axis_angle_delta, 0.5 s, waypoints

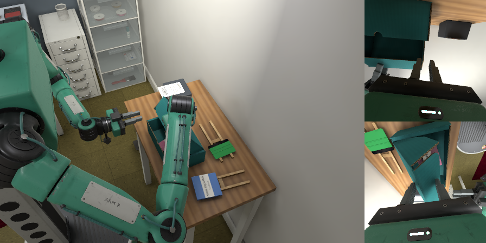R 536 -59 193, 8 38 -92, -99 -5 -10, 48. L 417 95 131, 99 8 -9, -8 99 9, 20. Base. Camera 293 -730 1065, 24 60 -76, 94 -35 1

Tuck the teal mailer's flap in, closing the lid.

right position: -2.7 -0.2 -3.2; rotation: 0.04 -1.00 0.00 16.6; gripper: 4.8
left position: -0.8 4.4 -0.7; rotation: 0.98 0.10 -0.16 22.2
